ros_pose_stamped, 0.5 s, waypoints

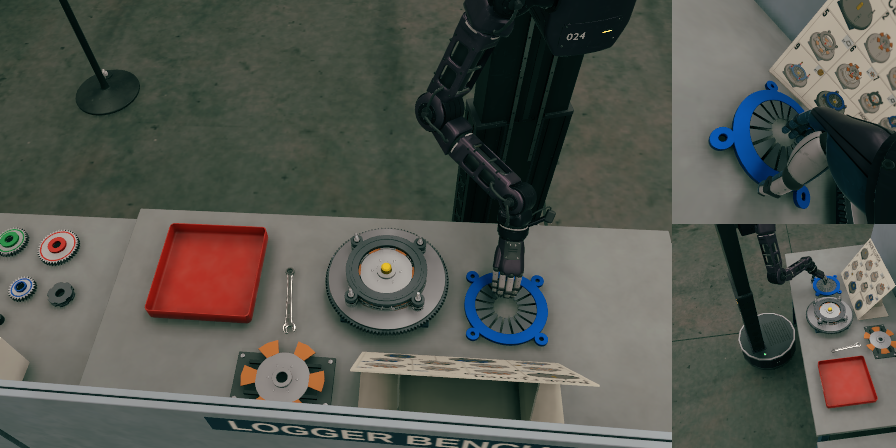R 383 -179 896, -7 0 -100, 96 -29 -6, 70, tips 13 -2 104, 18 80 105, 3 81 105, -10 81 102, -23 81 89. Base. Camera 1069 -588 2170, -58 3 -81, 15 99 -7
pose: {position: {x: 0.3834, y: -0.1787, z: 0.8963}, orientation: {x: -0.801, y: -0.597, z: 0.025, w: 0.021}}
gripper: {position: 0.0700}
thumb: {thumb_x: 0.0127, thumb_y: -0.0019, thumb_z: 0.1043}
index: {index_x: 0.0178, index_y: 0.0803, index_z: 0.1054}
middle: {middle_x: 0.0031, middle_y: 0.0810, middle_z: 0.1053}
ring: {ring_x: -0.0104, ring_y: 0.0812, ring_z: 0.1022}
little: {little_x: -0.0235, little_y: 0.0815, little_z: 0.0892}
base: {forward: 0.0000, left: 0.0000, turn_left: 0.000}

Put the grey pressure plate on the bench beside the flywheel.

pose: {position: {x: 0.3737, y: -0.1812, z: 0.9549}, orientation: {x: -0.811, y: -0.585, z: 0.021, w: 0.016}}
gripper: {position: 0.0699}
thumb: {thumb_x: 0.0127, thumb_y: -0.0025, thumb_z: 0.1042}
index: {index_x: 0.0179, index_y: 0.0802, index_z: 0.1048}
middle: {middle_x: 0.0031, middle_y: 0.0808, middle_z: 0.1053}
ring: {ring_x: -0.0104, ring_y: 0.0810, ring_z: 0.1022}
little: {little_x: -0.0234, little_y: 0.0816, little_z: 0.0891}
base: {forward: -0.0001, left: -0.0001, turn_left: 0.000}
